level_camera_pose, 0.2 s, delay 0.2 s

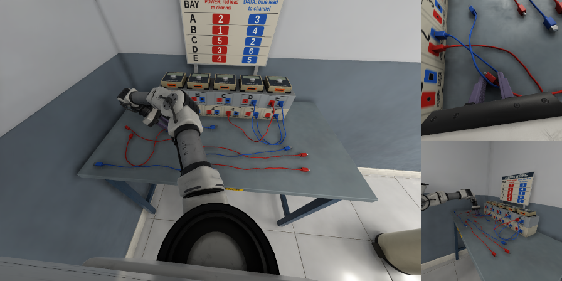R -224 525 540, 65 76 -4, -7 1 -100, 27. Base. Head 5 50. Camera 544, 0 77 64, 100 0 0
R444631385565576496493501400027 B500500500 E500500

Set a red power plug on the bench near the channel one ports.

R442631384564577495492500400028
